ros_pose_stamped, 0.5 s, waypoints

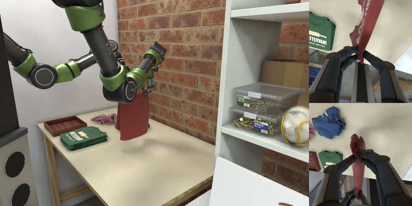R 629 -288 311, 10 4 -99, -49 -87 -9, 0, tips 0 -14 144, 12 3 146, -12 3 146. L 514 -193 311, 0 0 -100, -43 -90 0, 3, tips 0 11 145, 12 -10 146, -12 -8 146. Base. Camera -552 -565 587, 95 18 -27, 19 -98 0
right_pose: {position: {x: 0.6294, y: -0.2877, z: 0.3107}, orientation: {x: -0.965, y: 0.256, z: -0.045, w: 0.035}}
right_gripper: {position: 0.0003}
right_thumb: {thumb_x: 0.0000, thumb_y: -0.0143, thumb_z: 0.1440}
right_index: {index_x: 0.0115, index_y: 0.0030, index_z: 0.1461}
right_middle: {middle_x: -0.0115, middle_y: 0.0032, middle_z: 0.1465}
left_pose: {position: {x: 0.5135, y: -0.1928, z: 0.3110}, orientation: {x: 0.976, y: -0.218, z: 0.001, w: 0.001}}
left_gripper: {position: 0.0028}
left_thumb: {thumb_x: 0.0000, thumb_y: 0.0110, thumb_z: 0.1449}
left_index: {index_x: 0.0115, index_y: -0.0098, index_z: 0.1455}
left_middle: {middle_x: -0.0115, middle_y: -0.0080, middle_z: 0.1461}
base: {forward: 0.0000, left: 0.0000, turn_left: 0.000}

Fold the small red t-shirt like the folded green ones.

right_pose: {position: {x: 0.6302, y: -0.2880, z: 0.3117}, orientation: {x: -0.965, y: 0.256, z: -0.045, w: 0.035}}
right_gripper: {position: 0.0000}
right_thumb: {thumb_x: 0.0000, thumb_y: 0.0156, thumb_z: 0.1267}
right_index: {index_x: 0.0115, index_y: -0.0211, index_z: 0.1317}
right_middle: {middle_x: -0.0115, middle_y: -0.0218, middle_z: 0.1312}
left_pose: {position: {x: 0.5136, y: -0.1927, z: 0.3122}, orientation: {x: 0.976, y: -0.218, z: 0.001, w: 0.002}}
left_gripper: {position: 0.0000}
left_thumb: {thumb_x: 0.0000, thumb_y: -0.0198, thumb_z: 0.1257}
left_index: {index_x: 0.0115, index_y: 0.0131, index_z: 0.1343}
left_middle: {middle_x: -0.0115, middle_y: 0.0162, middle_z: 0.1329}
